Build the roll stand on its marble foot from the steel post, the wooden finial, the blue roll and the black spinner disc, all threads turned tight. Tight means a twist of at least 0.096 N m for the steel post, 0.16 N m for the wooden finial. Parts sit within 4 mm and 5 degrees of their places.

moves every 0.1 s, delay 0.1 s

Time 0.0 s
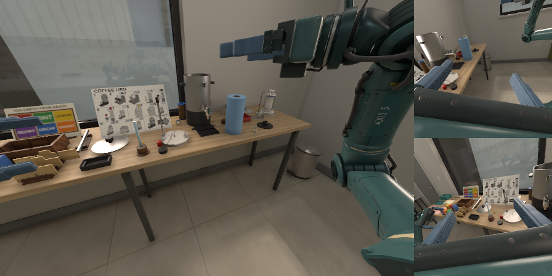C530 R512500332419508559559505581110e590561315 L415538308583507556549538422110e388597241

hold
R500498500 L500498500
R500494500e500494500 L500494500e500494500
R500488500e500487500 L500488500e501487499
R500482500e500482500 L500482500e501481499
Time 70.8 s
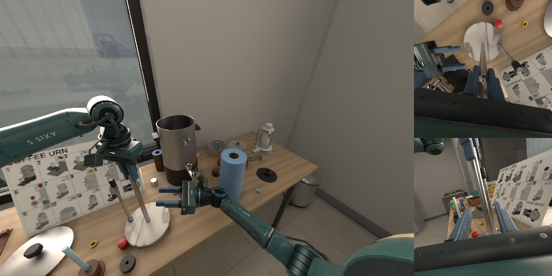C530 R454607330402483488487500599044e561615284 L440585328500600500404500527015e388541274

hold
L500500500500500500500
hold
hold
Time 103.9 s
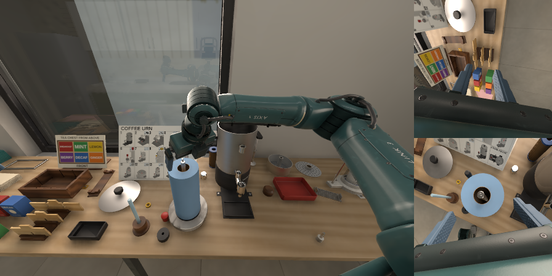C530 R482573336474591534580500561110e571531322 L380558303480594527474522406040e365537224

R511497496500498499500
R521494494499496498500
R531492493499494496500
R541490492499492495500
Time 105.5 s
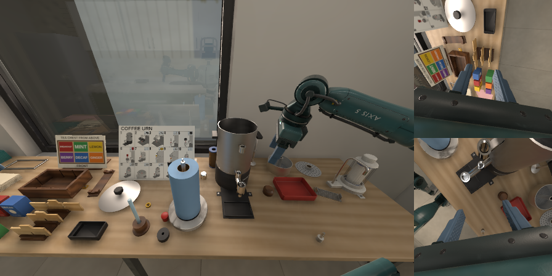C530 R553575346488598515534490593072e616540292 L380558303480594527474522406040e365537224

R520550516497488495500
R519553517497488496500
R518553517497488496500e497508505
R517552517498489496500e494508509
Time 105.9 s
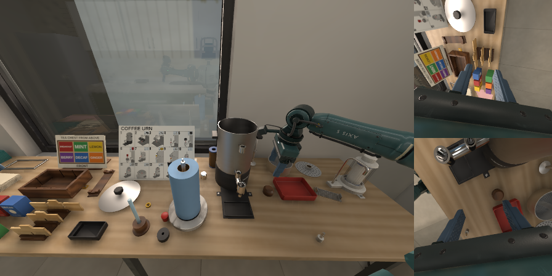C530 R563600354493599508514493599072e616546293 L380559303480594527474522406040e365537224

R517553519498489496500e490509514
R516551520497489496500
R514547519497489497500
R512541517498490497500
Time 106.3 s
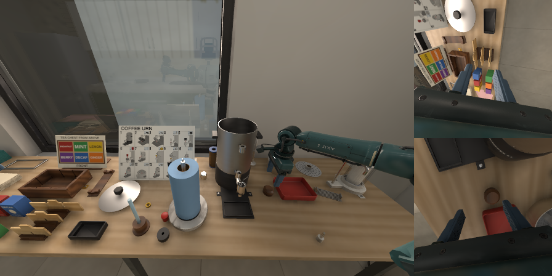C530 R570620362497600503499497600072e613549297 L380558303480594527474522406040e365537224

R509531514499492498500
R505521510499495499500
R503513506499497499500
R501506503
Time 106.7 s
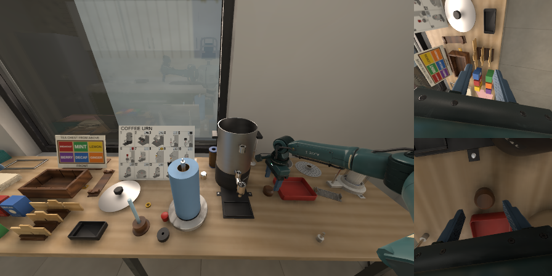C530 R573632367500600500488500599072e607554303 L380558303480594527474522406040e365537224

hold
hold
R500505501500500500494
R501512501
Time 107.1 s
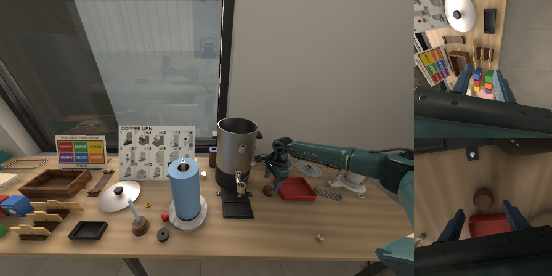C530 R574633368500600500487500599071e606555304 L380558303480594527474522406040e365537224

R501520500
R500525500
R500524500
R500521500
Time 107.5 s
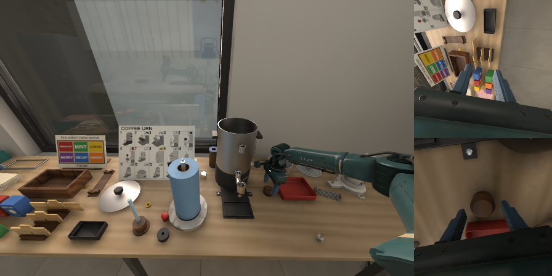C530 R574643368500600500487500599066e604558305 L380558303480594527474522406040e365537224

R500514500
R500509500
hold
hold
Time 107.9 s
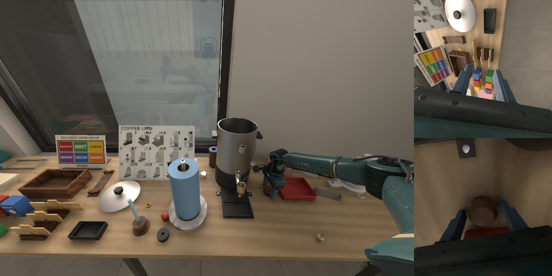C530 R574648368500600500487500599066e602561306 L380558303480594527474522406040e365537224

R500500500501501500475
hold
R500500500500500500500
hold
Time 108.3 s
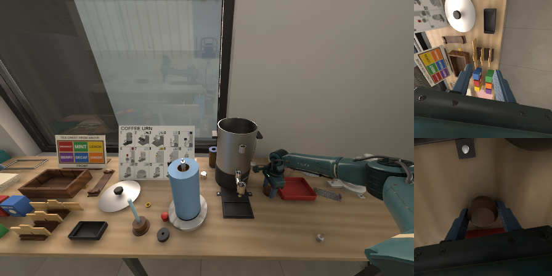C530 R574649368500600501488499599050e603561306 L380558303480594527474522406040e365537224

hold
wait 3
R500496500 L505500498500499500460
R500490499 L512500495501497499500
R498483497500497500500 L521500492501495498500
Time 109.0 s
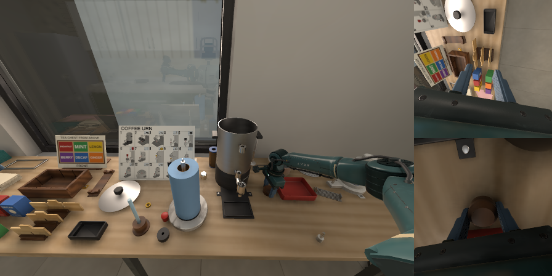C530 R574648368500600500488500599048e603561306 L381558303480594527474522406035e365537224

R496476493500494500500 L531500489501493498500
R493467487500490500500 L543500488502492497500
R490461480499485500500 L551500488503490497500
R486459475499480500500e516481485 L556500492502488496500
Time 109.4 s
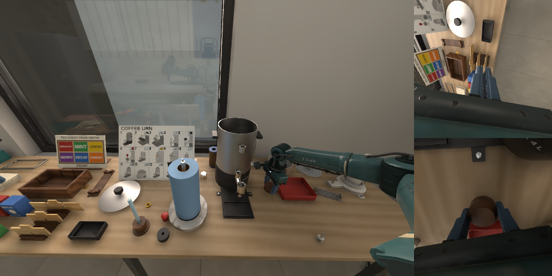C530 R571635364500600501476499597048e609554301 L397558298480594528486525404000e366535229

R482457472499476500500 L558500497502488496500
R480457471499474500500 L558501503502488496500e517473541
R478456471499473500500 L557502508502488495500e522471542
R477455474499473501500 L553506513503487495500e526478544
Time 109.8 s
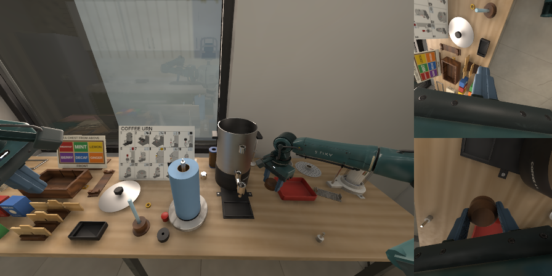C530 R564616351500600501443499582048e614548296 L422558297479594527505529404000e373525247

R475453476499472500500 L549514517503487495500e527487544
R474453478499472500500 L540524519504488493500e522499536
R473453479499472500500 L533533519505489490500e515510527
R472453481499474500500 L526543518506490487500e504521516
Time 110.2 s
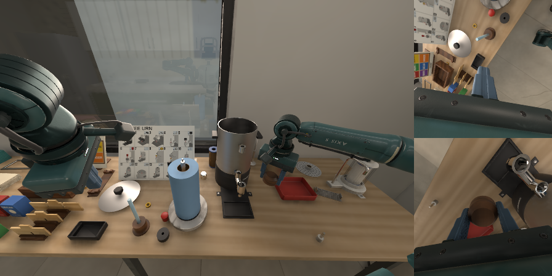C530 R554598342500600501417499556048e614544295 L440564303481594528524532408000e381522260

R471452483499476500500 L521551516508490485500e496533509
R470452486499480500500 L518555516509491482500e491543502
R469453488499485500500 L518556516509492479500e488547495
R466460490499491500500 L517555517509492478500
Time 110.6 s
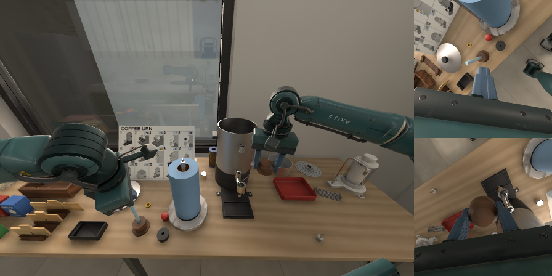C530 R542577334500600500403500523048e609538302 L450586311497593536545534417000e381535266

R462467493500495500500 L517555517509492477500
R457479497500498500500e465480522 L516555518508492477500
R452488501 L516555519507492477500
R450498506 L514552519507493478500
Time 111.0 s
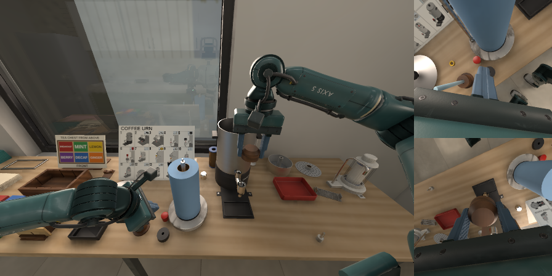C530 R526563331500600500401500514048e595529311 L459610318522585548565524428000e378556262

R447505511 L513549518506494479500
R447509517 L510543516505495481500
R448509521 L507535514504496485500e507529489
R451508525 L504524510503498490500
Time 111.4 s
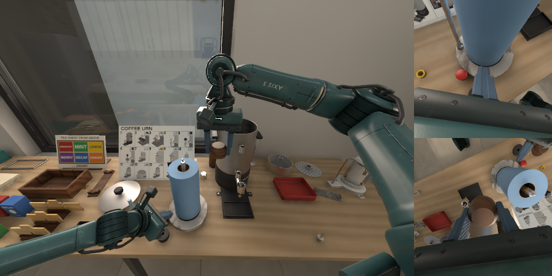C530 R503564335501600499401501514048e574526320 L466630326541571557577507436000e380575256

R456507528 L502515505502499494500
R464506526 L500508502501499497500
R472505522
R481504517
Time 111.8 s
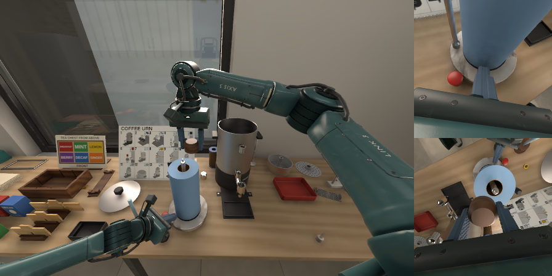C530 R482567347501600499401501514048e550527324 L467638329547564560579500439000e382581254

R490502511
R496501506
hold
hold
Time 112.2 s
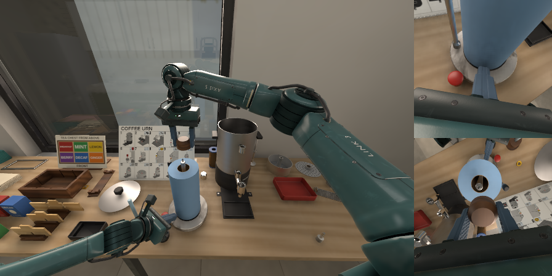C530 R477568351500600500401500514048e546528324 L467638329547564560579500439000e382581254

hold
R500501497 L500502501
R499503492 L501504501
R499506487 L502507500
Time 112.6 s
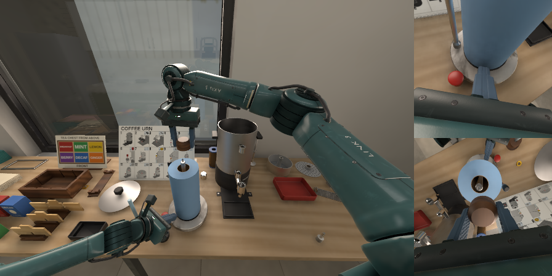C530 R477568350500600500401500514048e546528324 L467639329547564560579500439000e382582254

R499508483 L501510500
R498509485 L501509501e504510496
R498510489 L501506501e503510496
R500509494499500500500e503501500
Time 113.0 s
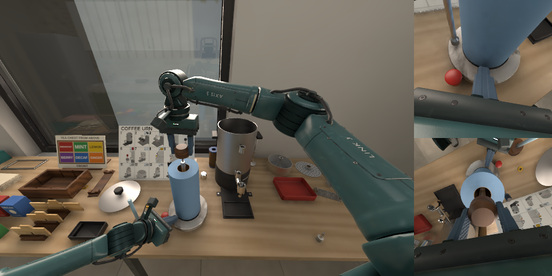C530 R477572344500600500401500514048e548529324 L468642329547564560579500438000e384585253

R500506499
hold
R500501500
hold
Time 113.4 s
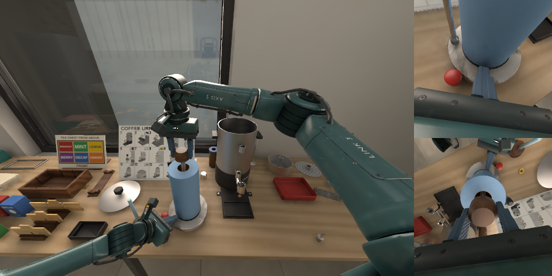C530 R477574343500600499401500514048e549529324 L468642329547564560579500439000e384585252

hold
R500500500
R500502500
R500505500
R500506500
R500505500
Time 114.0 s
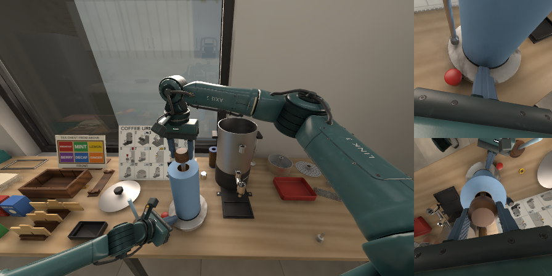C530 R477575343500600499401500514048e549530324 L468642329547564560579500439000e384585252

R500505500
R500505500
R500503500
R500503500
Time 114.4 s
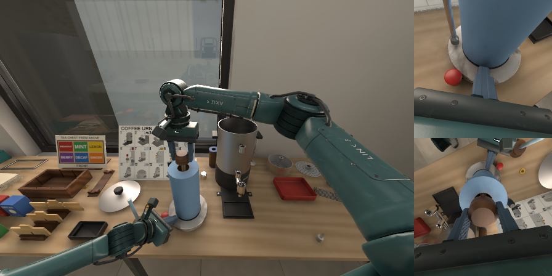C530 R477577343500600500401500514048e549531325 L468642329547564560579500439000e384585253

hold
hold
R500502500
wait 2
L500502500
L500506500
L500509500
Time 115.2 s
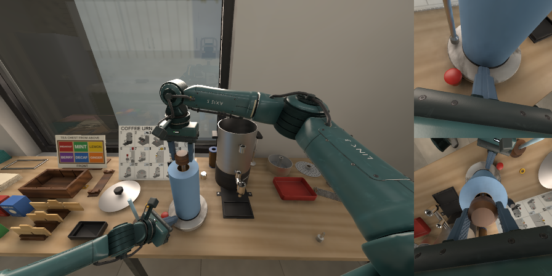C530 R477577343500600500401500514048e549531325 L468643329547564560579500439000e384586252

L500511500
L499512498
hold
L497511498
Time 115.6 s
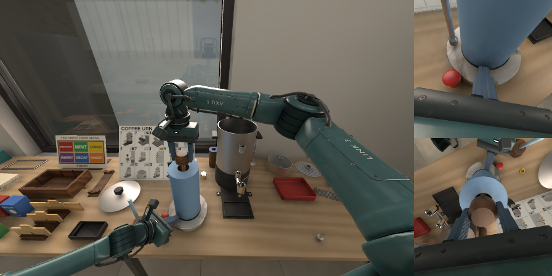C530 R477577343500600500401500514048e549531325 L468643330548562562579500438000e385587252

hold
hold
R500502501500520500490
R500502501500541500500 L498510498
R500502501500549500500
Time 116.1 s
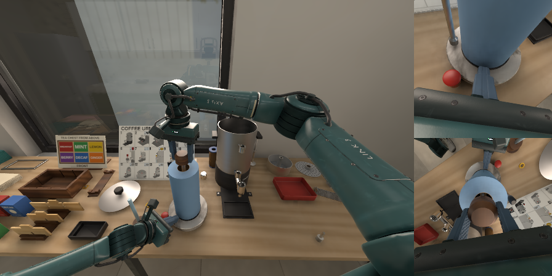C530 R477577343500600500406500534048e549531325 L468643330548562562579500438000e385587252

R500502501500550500500
R500502501500550500500
R500502501500549500500 L498509498
R499502501500550500500
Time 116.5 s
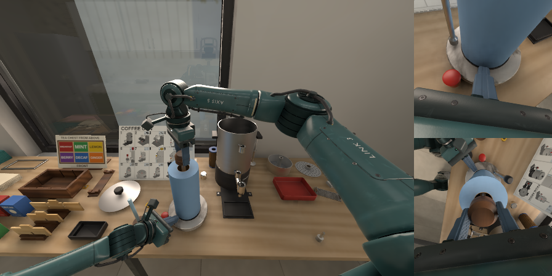C530 R477577343499600500455500589048e550529325 L468643330548562562579500438000e385587252

R499502501500549500500e501492498
R499502501500550500500 L498509499
R500503501500550500500
R500503501500549500500
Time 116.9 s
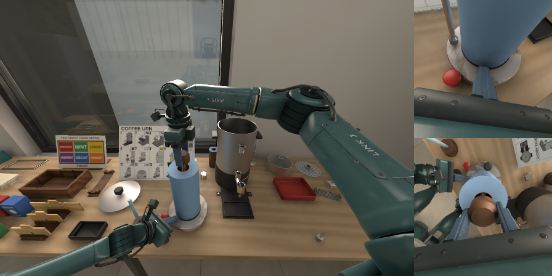C530 R477577343499600500528500596048e550527324 L468643330548563561579500438000e385587252

R499503501500550500500
R499503501500549500500
R500503501500550500500
R500503501500549500500
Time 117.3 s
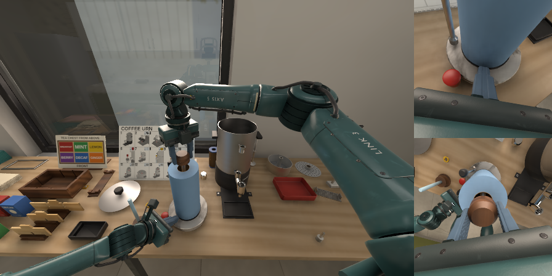C530 R477577343499600500586501551048e550525323 L468643330548563561579500438000e385587252

R500503501500550500500
R500503501500550499500e498491497
R500503502500550500500
R500503502500550500500
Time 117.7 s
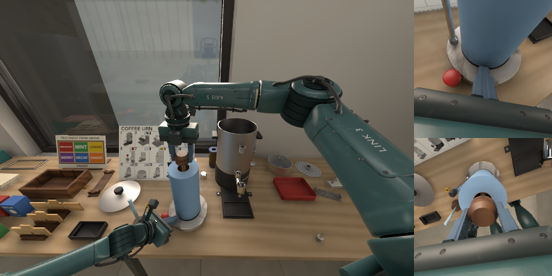C530 R477577343500600500598500479048e549522322 L468643330548563561579500438000e385587252

R500503501500550500500
R500503501500550500500
R500503501500545500500
R500503501500529500500
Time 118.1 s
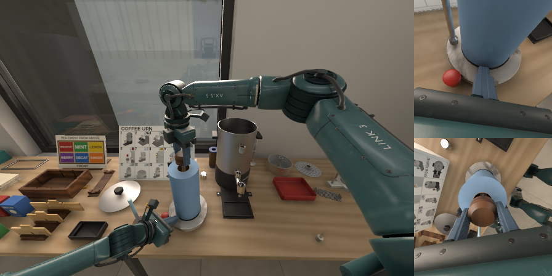C530 R477577343500600501558501418048e549519321 L468643330548563561579500438000e385587252

R500503501500510500510
hold
R500501501500500500500
hold
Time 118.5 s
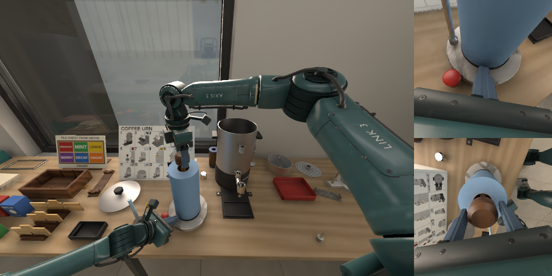C530 R477578343500600500543500410058e549518321 L468643330548563561579500438000e385587252

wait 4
R499500501
R499501502
hold
hold
hold
